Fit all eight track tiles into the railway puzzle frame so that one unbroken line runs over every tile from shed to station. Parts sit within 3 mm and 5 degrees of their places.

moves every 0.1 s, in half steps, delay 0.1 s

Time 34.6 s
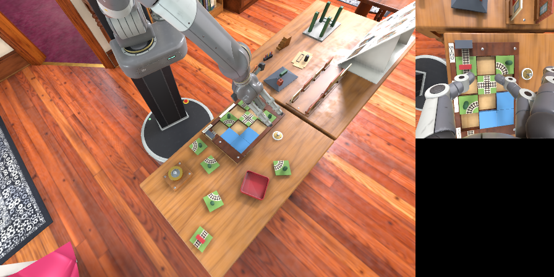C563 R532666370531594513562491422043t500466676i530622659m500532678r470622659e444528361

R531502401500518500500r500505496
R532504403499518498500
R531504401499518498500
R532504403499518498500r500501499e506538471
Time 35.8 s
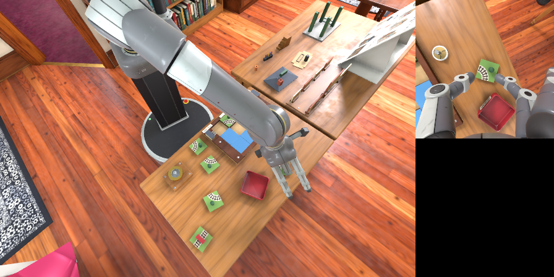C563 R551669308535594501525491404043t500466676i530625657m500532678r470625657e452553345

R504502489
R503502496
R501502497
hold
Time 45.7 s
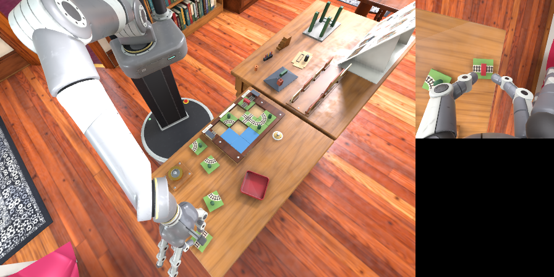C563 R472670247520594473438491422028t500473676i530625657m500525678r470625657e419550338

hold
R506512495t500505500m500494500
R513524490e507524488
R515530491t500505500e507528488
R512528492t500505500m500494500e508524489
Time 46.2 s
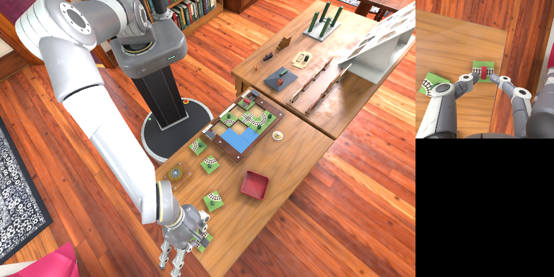C563 R475675245520594473438491422019t500477676i530625657m500519678r470625657e421555336

R506520495t500505500m500494500e508516494
R503512496t500505500m500494500e503508496
R500506500t500505500m500494500
Rt500501500m500498499
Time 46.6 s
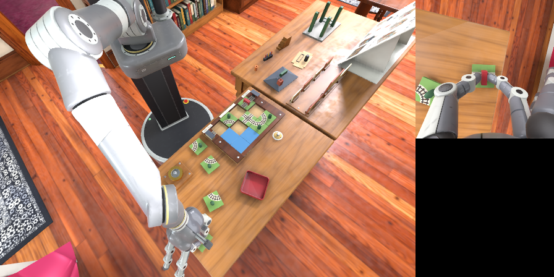C563 R476678245520594473438491422011t500481676i530625657m500515679r470625657e422557335

Rt500504498i500498502m500492496r500499501
R500500500t500509496i500493506m500485493r500495504
R501488502t500511495m500481492r500491507
R501474506i500492506m500483492r500492507
R504462522498502501500t500511496i500492506m500483493r500492506
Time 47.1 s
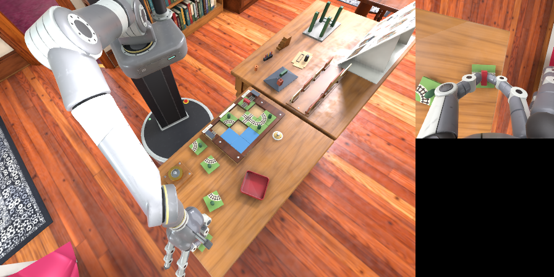C563 R476676245520594473438491422007t500482676i530619662m500513678r470618662e421555336

R507458543499502503500i500492506r500492506
R513462569499502503500i500492505r500492506
R517470589501504502500i500492505r500492505
R517478598502504504500i500492505r500494504
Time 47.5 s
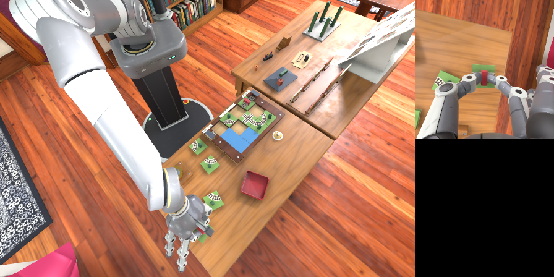C563 R478668257519594471437489423007t500482675i530609668m500513678r470610669e424540345

R518484600500502504500i500492505r500498501
R516488601502502504500i500492505r500497502
R516488601502504504500e528450555
R517490598502504504500
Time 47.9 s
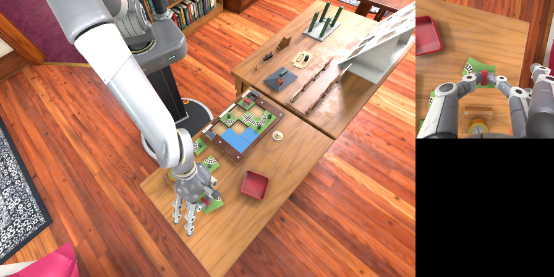C563 R482664279516594471435488425007t500482675i530600674m500513678r470605672e431527357

R518492600502502504500
R519492602502502504500i500499500r500501499
R518492600502504504500
R517494598500504504500
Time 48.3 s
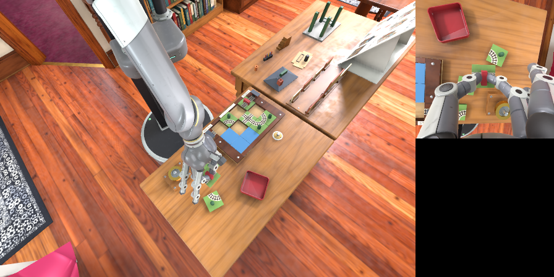C563 R486662301513595471434487426007t500482675i530598675m500513678r470603673e440518372

R518496600500502504500i500498501r500498501
R519498602502502504500
R516498601502502504500i500497501r500496502
R515500599502504504500
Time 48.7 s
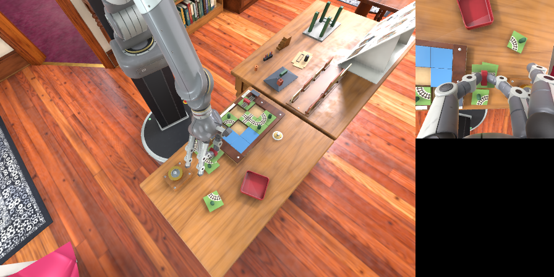C563 R490661324511595470432485428007t500482675i530596676m500513678r470602673e448512388

R516504596500504504500e525488559
R516510592500502504500r500497501
R517516587502502504500
R514524573502502504500
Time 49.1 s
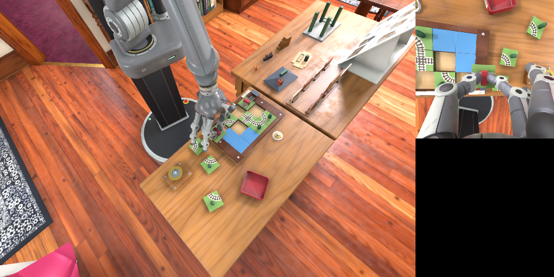C563 R493663345507595470431483430007t500482675i530594676m500513678r470598675e455511400

R509536551r500497501
R505536529
R501528513
R499516503500502500500
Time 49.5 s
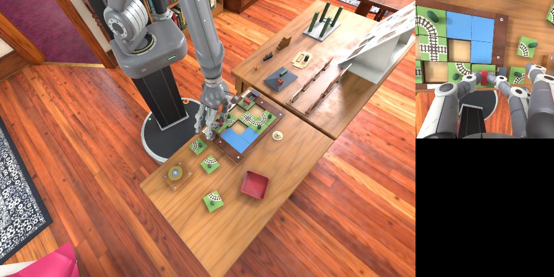C563 R495669354506595470431483430007t500482675i530594676m500513678r470596676e462513405

R500508500
R500504500
hold
hold
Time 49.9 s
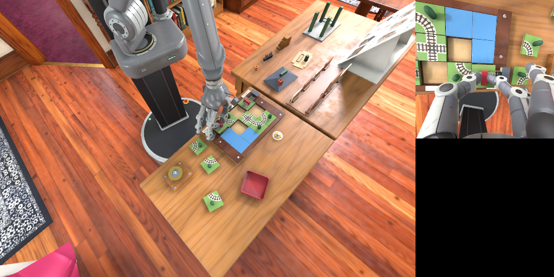C563 R495672355506595470430483431007t500482675i530594676m500513678r470595676e466515406

R500506500502500499500
R499514498
R499516498
R500512500
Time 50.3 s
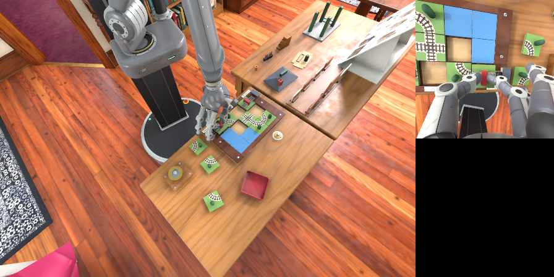C563 R495674354506596471430483431007t500482675i530594676m500513678r470595676e468517405

R503506501499502498500
R504504500501502497500
R501506502500500491500
R496506500500500485500
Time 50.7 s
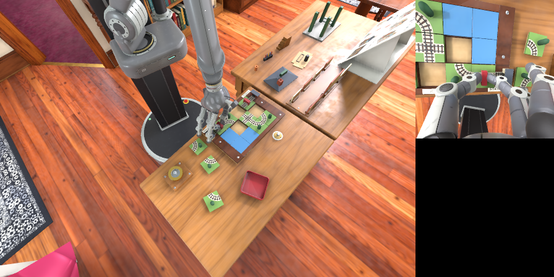C563 R496675354508596471429485431007t500483675i530594676m500513678r470595676e471518407

R494506501500500485500
R496506500499500489500
R497504499
R497502499499500498500
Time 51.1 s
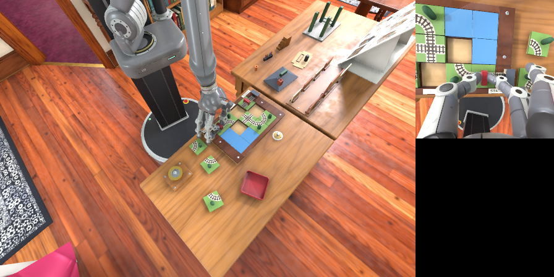C563 R495677355516594471428491431007t500483675i530594676m500513678r470595676e474520411

hold
R500502500
Rt500508497m500487495
R500500500t500503499m500495498
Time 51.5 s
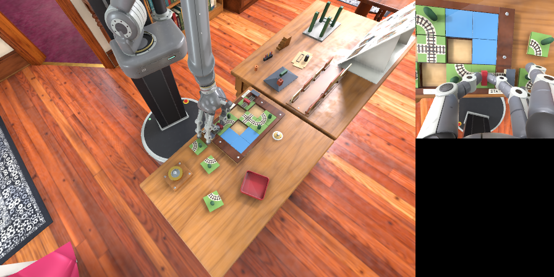C563 R495676355517594471428492431008t500482676i530594676m500514678r470595676e475520412

Rt500499500m500501500
R499500498t500498500m500502500
R499498498t500496500m500503500
R500496500t500496500m500504500
R498492501t500490500i500515492m500510500r500514492
R497482499t500493500i500517491r500517491
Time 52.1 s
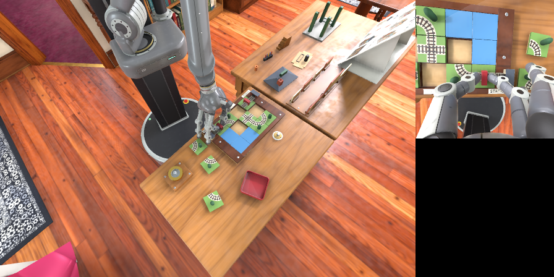C563 R495676355517594471428492431016t500478676i530595676m500518678r470595676e473519411

R497474495500498500500i500517490r500517490
R494470483500492500500i500516489r500515490
R490470469503488501500i500514490r500513490
R488476464503488501500i500511492r500511492
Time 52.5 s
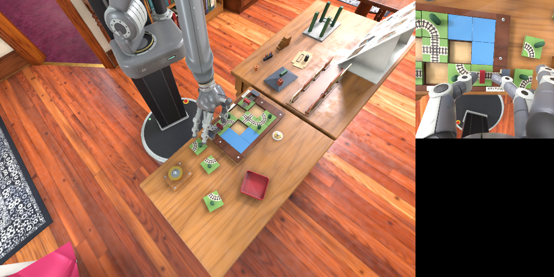C563 R494670352518594471431491428030t500472676i530616664m500526678r470616664e463514405

R488484464500488500500i500506495
R488494470500490500500
R492498473500490500500r500501499
R491496471500490500500i500502498
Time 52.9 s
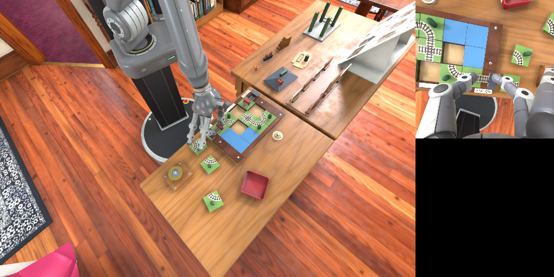C563 R492667346519594473436491423030t500472676i530623658m500526678r470624657e456512398

R489496472500490500500
R488498470500492500500
R489500468500492500500
R489500468500490500500i500503497
